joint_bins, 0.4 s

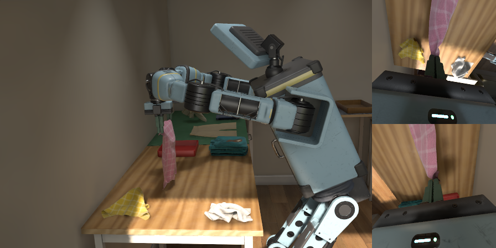R joints 123 36 -84 80 96 -102 -44, 572 -231 1077, 1 1 -100, 100 -1 1, 1. L joints 128 6 -92 63 102 -96 -34, 571 20 1075, -1 0 -100, -100 1 1, 2. Torso joints 432. Base. Camera 278 1466 1430, 12 -97 -22, -99 -11 -6

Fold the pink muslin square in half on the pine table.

128 133 128 122 126 127 117 2 127 112 127 107 128 127 123 0 128 128 128 128
